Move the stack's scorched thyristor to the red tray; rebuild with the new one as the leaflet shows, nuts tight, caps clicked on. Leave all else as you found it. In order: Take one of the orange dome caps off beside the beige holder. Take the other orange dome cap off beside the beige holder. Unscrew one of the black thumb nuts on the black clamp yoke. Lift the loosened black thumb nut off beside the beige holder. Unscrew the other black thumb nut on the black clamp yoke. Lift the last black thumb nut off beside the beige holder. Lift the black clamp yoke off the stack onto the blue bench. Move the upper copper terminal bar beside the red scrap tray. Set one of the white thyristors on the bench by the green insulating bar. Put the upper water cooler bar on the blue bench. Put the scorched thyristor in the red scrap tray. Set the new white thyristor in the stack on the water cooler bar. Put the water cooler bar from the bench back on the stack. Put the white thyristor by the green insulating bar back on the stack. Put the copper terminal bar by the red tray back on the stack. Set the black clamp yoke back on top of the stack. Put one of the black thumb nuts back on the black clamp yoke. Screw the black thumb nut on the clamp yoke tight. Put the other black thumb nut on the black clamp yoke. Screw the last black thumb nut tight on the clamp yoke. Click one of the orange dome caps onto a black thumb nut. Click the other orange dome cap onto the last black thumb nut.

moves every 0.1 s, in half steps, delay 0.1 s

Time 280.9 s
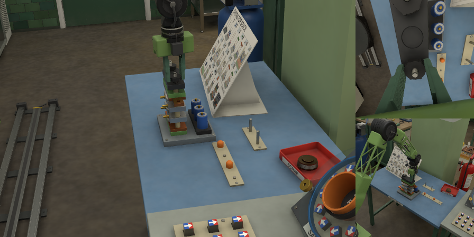C528 R491651591500600500599500517034e409507581

R498500499500582500500
R498500499500582500500
R498500499500580500500
R497500498500580500500
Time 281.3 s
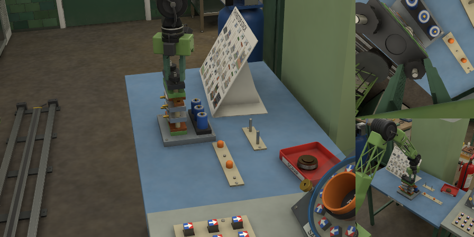C528 R492651591500600500593500463034e410507581

R497500498500582500500
R497500498500582500500
R497500498500582500500
R496500499499582502500
